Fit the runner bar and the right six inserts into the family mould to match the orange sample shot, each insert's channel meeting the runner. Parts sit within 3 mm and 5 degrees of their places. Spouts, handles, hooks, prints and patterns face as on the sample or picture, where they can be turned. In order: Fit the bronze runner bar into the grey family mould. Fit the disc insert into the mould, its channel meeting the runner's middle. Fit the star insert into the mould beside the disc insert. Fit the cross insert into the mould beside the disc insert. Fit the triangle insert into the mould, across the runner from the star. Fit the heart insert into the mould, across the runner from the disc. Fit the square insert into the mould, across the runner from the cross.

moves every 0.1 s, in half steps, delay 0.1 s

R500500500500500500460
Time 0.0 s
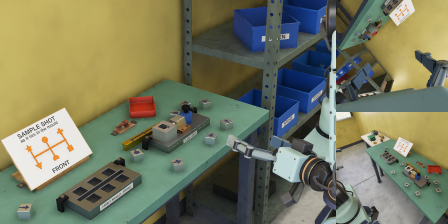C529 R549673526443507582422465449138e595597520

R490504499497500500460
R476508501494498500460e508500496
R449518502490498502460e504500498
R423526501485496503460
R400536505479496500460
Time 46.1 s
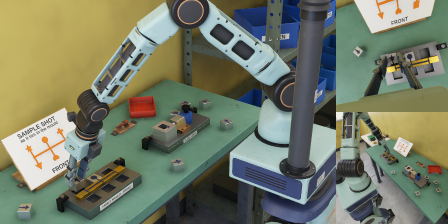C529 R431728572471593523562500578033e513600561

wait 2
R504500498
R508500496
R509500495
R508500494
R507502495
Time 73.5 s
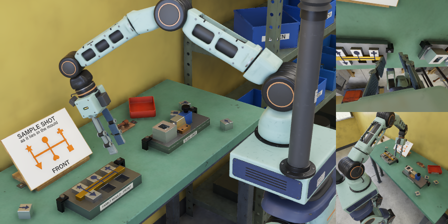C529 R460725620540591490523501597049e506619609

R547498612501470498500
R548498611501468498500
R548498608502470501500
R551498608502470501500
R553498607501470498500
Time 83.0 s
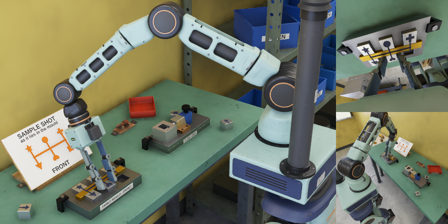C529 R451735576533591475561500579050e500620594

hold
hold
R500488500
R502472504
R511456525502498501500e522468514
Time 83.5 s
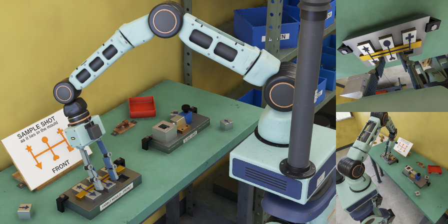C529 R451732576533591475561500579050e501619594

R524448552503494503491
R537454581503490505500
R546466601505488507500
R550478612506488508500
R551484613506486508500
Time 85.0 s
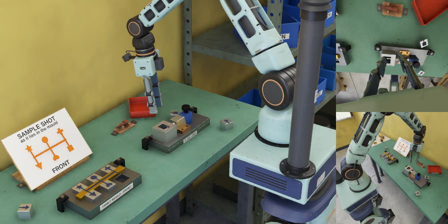C529 R490714662511599497527500596041e539594620

R551492616504486511500
R553498615504486511500
R546514604502488510500
R539532587502490510500
R523556553502492507500
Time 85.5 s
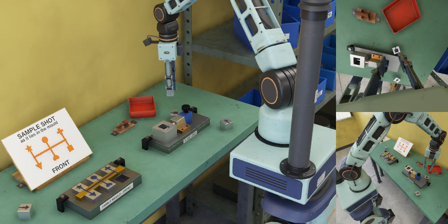C529 R503717692501600499515501599041e549601634

R508568515e501532530
R498556499503498500500e495524519
R497534497
R498516499
hold
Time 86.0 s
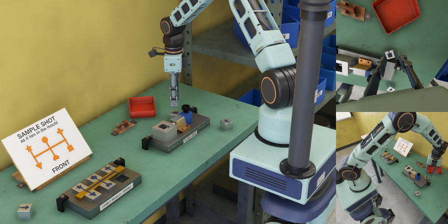C529 R504729694500600500512500599041e549607639

hold
R498500499
hold
hold
hold
R501502498
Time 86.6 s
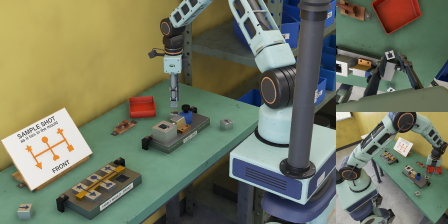C529 R504729694500600500512500599041e548607639

R500506497
R498508496500498500500
R497510495
R498512496500498500500
R500512497500498500500
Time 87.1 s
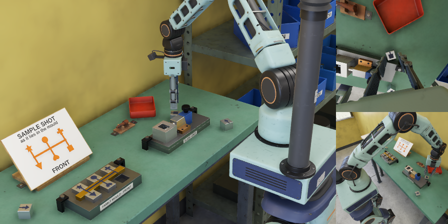C529 R504731693500600500511500599041e548607639

R500512497
R497510497
R497510497500498500500
R498510499
R500510497
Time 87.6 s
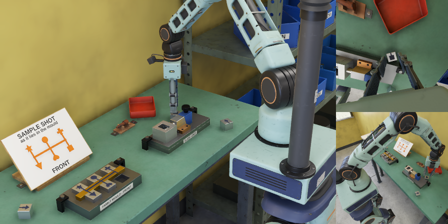C529 R503734692500600500510500600041e547609640

R500512497
R500512500
R500512500
R500512500
R500510500
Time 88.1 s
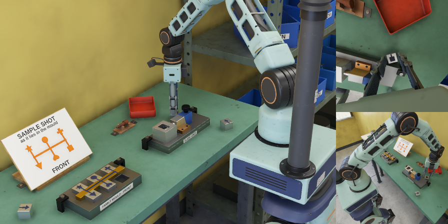C529 R503738692500600500510500600041e546610641

R500508500
R500506500
R500504500
hold
hold
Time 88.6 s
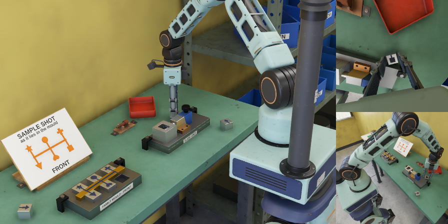C529 R503739692500600500510500600041e546611642

R500500500500500500481
hold
hold
hold
hold
hold
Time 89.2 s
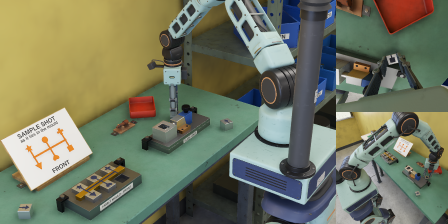C529 R503739692500600500510500600033e546611642

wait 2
R500488500
R498472499
R489446491500504500500
R478426476500508500500
R453428453500510500500
R431444429500512500500
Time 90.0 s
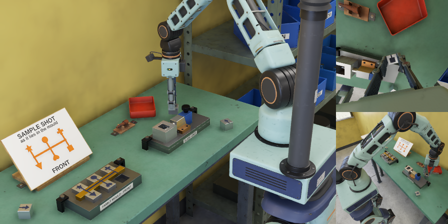C529 R498725686500600500515500599033e546603634

R419468416500516500500
R416482411500516500500
R418492408500516500500
R426498404498518499500
R434500395497518500500
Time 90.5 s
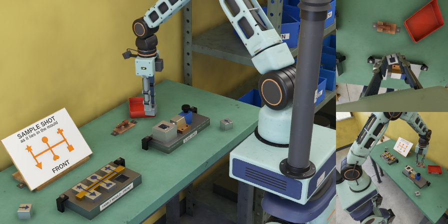C529 R476720661500600500530500595033e534598621

R445498388499518502500
R459498387500518500500
R465498380500518500500
R477498381500518500500
R485498381499518502500
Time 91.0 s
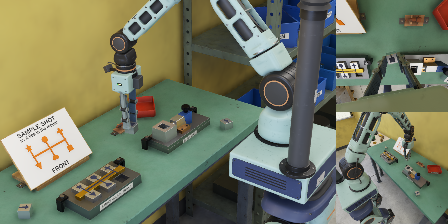C529 R465720632500600501545499589033e527594605

R491500380499516502500
R495502376498516499500
R497504380498516499500
R498510384498514499500
R498520407500510500500
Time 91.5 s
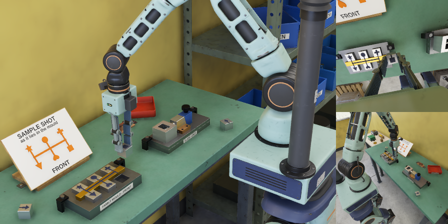C529 R463721599500600500558500581033e525590589

R497530435500508500500
R500530466
R502522491
R502512501
hold
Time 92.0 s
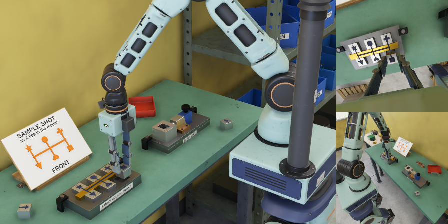C529 R463729587500600500562500578033e521593585

hold
R500498500
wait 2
R497500500
R495502503
R492504504
